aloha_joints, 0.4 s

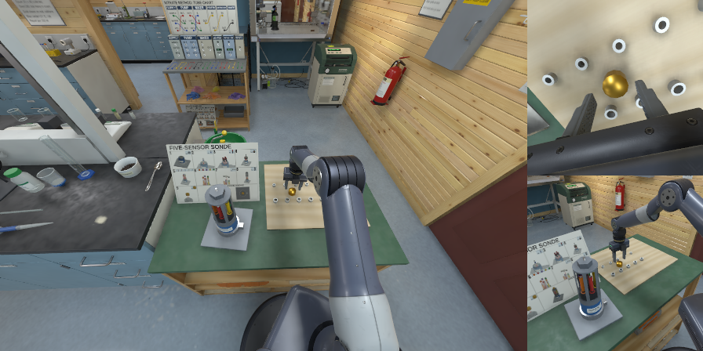R joints -37 69 49 0 63 10, 550 368 62, 0 0 -100, 45 -89 0, 57. Torso joints 551. Base. Head 33 49. Camera 7 197 774, 56 36 -75, 54 -84 0
[-0.644, 1.197, 0.850, -0.001, 1.099, 0.177, 0.52, 0.551, 0.000, 0.000, 0.000, 0.572, 0.847]

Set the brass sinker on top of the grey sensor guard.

[-0.645, 1.263, 0.831, -0.011, 1.054, 0.174, 0.52, 0.551, 0.000, 0.000, 0.000, 0.570, 0.847]
